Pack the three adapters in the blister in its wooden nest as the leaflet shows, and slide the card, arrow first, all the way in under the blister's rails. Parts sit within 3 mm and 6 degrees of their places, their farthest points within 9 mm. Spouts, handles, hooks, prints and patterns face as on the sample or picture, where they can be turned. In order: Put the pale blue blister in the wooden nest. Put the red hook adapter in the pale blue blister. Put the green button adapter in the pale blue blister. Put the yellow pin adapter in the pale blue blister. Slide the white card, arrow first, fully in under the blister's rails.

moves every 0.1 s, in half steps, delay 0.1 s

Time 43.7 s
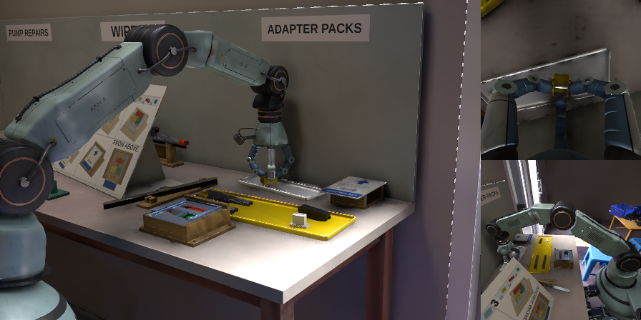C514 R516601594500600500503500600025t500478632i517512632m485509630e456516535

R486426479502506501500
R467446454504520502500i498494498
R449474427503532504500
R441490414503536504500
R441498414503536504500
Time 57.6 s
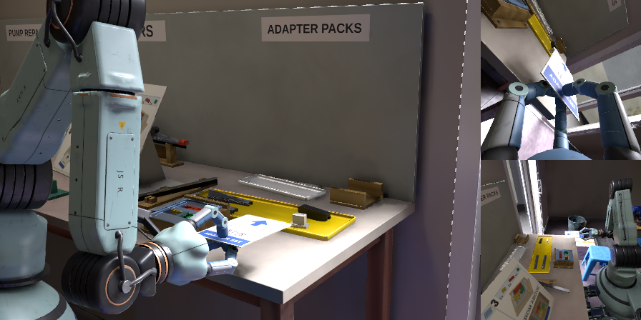C514 R489588459561510579572452450000t500493632i509505632m495503632e452498437

R450514452
R466510465
R482506482t500505497i493496495m508495494
Rt500504498i494497496m507496495
hold
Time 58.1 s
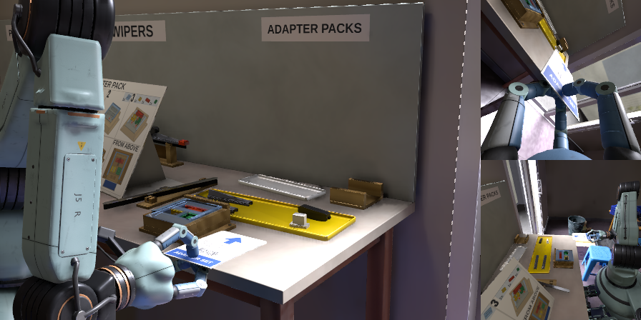C514 R479591449561510579572452451000t500493632i509505632m495503632e445501426

hold
B500501500
B499505500
B498510500
B497516500
B496521500
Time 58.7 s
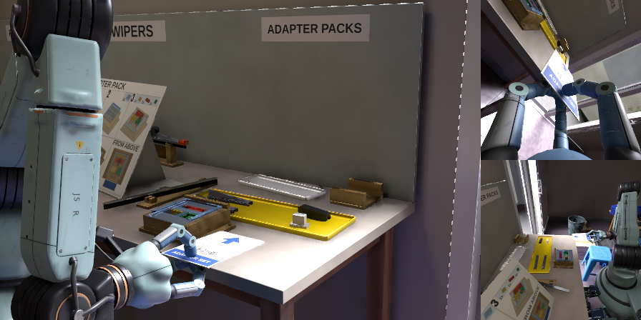C514 R478591450560511579573452451000t500493632i510505632m495503632e443501427

B496525501
B495529501
B494532500
B494534500
B494535500
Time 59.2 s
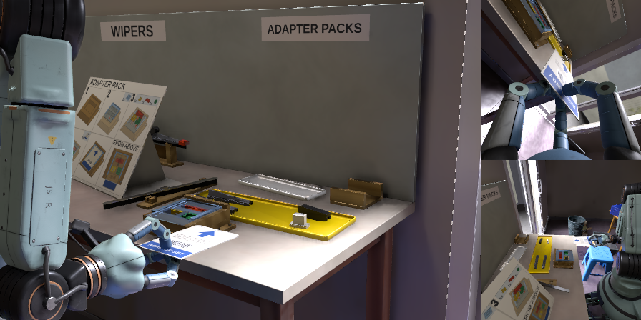C514 R466591459560511579573452451000t500493632i510505632m495503632e432501436

B494536501
B493536501
B493535500
B494533500
B495530500
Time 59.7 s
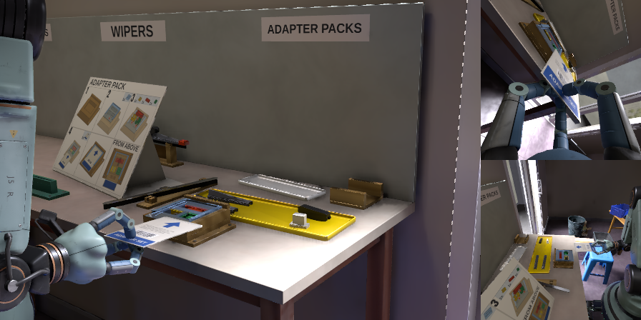C514 R450591471560510579573452451000t500493632i510505632m495503632e416501448

B496526500
B496522501
B496518501
B497513500
B499508500
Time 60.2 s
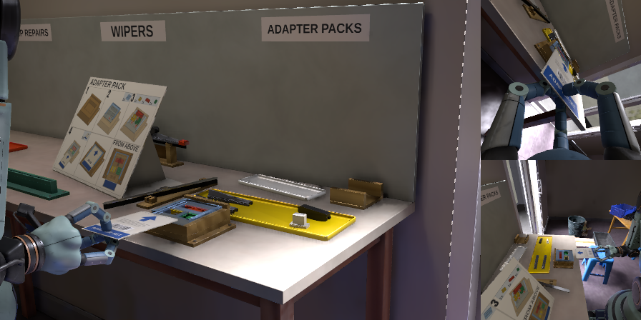C514 R439591479560511579573452451000t500493632i510505632m495503632e405501456

hold
hold
hold
hold
hold
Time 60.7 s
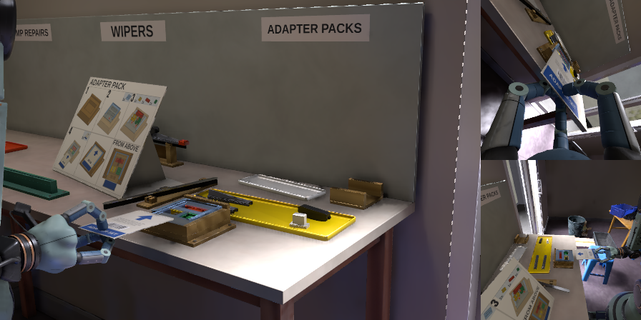C514 R438591481560511579573452451000t500493632i510505632m495503632e403501457

R507504508
R513508514499500502500
R514510516
R514510516
R512510515
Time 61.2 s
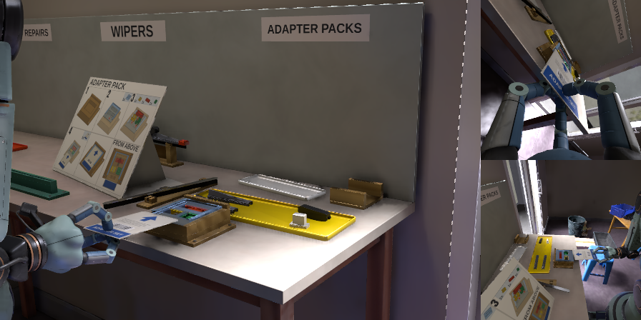C514 R440592483560511579573452452000t500493632i510505632m495503632e405502459

R510510512
R506506505
hold
hold
hold
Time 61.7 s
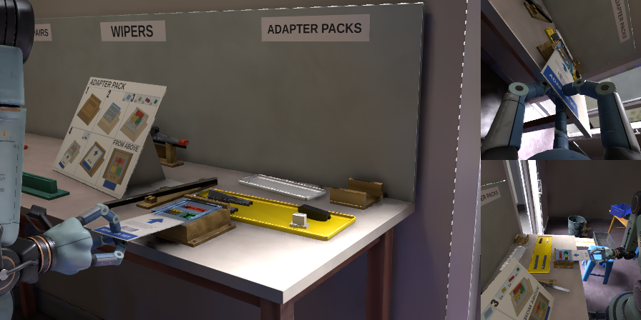C514 R442594485560511579573452452000t500493632i510505632m495503632e408503459

R505502507
R511504517
R516504522
R518504523503500499500
R522504527504500497500
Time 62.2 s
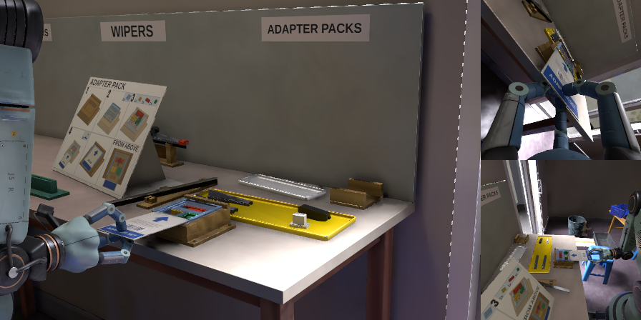C514 R445595489560511579573452451000t500493632i510505632m495503632e410503461

R526502536
R533502541501502498500
R532504543501502498500
R530504542503500499500
R529502540503500499500
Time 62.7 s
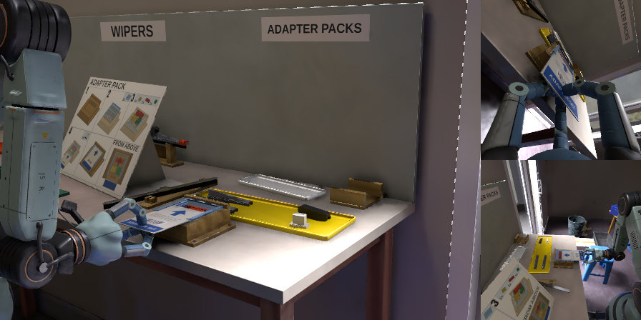C514 R452596499560509579572452450000t500493632i509505632m495503633e418505469

R525502531
R518502523
R512500515
R511500514
hold
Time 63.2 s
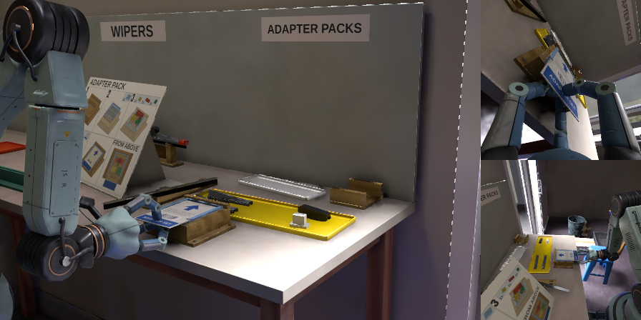C514 R458596506560508579572452450000t500493632i509505632m495503633e422506475

R501500503501500498500
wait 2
Rt500502498i496498497m505497496
Rt500495500i502501499m497502498
Rt500488501i508505501m489507500
Rt500486501i510506501m486509500
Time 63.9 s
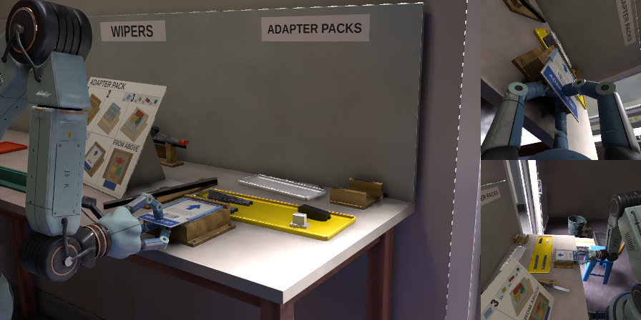C514 R458596507561507579572452449002t500491632i510505631m494503632e423507476

Ri509505501m488507501
Ri505503501m494504501
hold
hold
hold
hold
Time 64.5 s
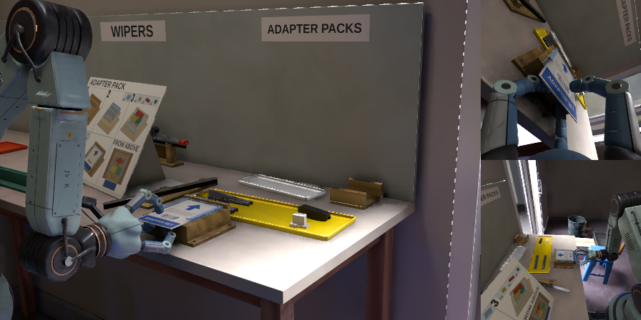C514 R458596507561507579572452449030t500477633i520511633m481512633e423507476

R496500494
R487500482
R476498468
R469494459
R466484458
R465470455
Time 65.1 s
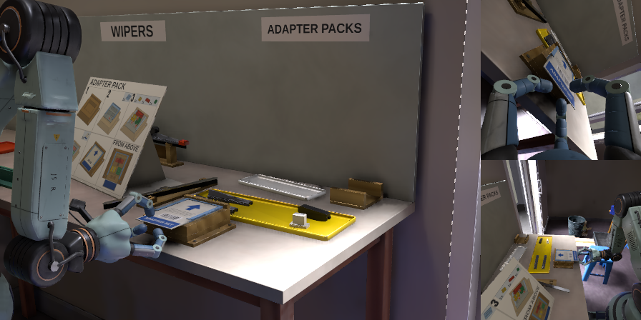C514 R454596501561507579572452449030t500477633i520511633m481512633e420506470

R467468459
R475474469
R485484481
hold
hold
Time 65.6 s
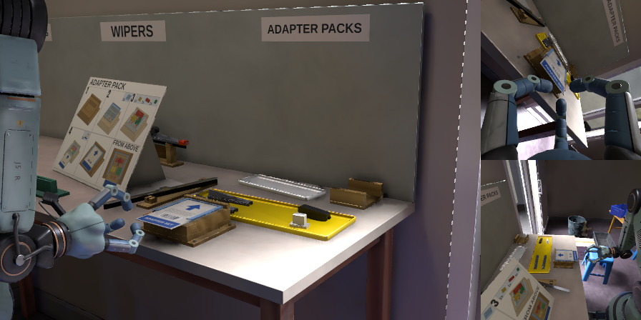C514 R446589491561507579572452449030t500477633i520511633m481512633e410501466

hold
hold
hold
hold
hold
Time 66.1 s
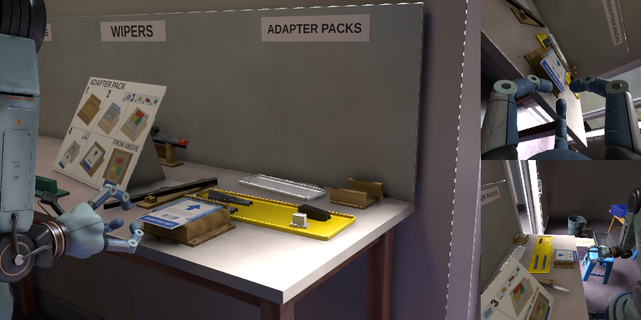C514 R446589491560507579572452449030t500477633i520511633m481512633e410501465

hold
hold
hold
hold
hold
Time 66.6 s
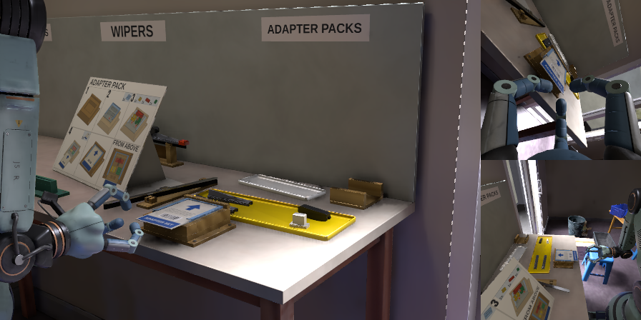C514 R446589491560507579572452449030t500477633i520511633m481512633e410501465

done
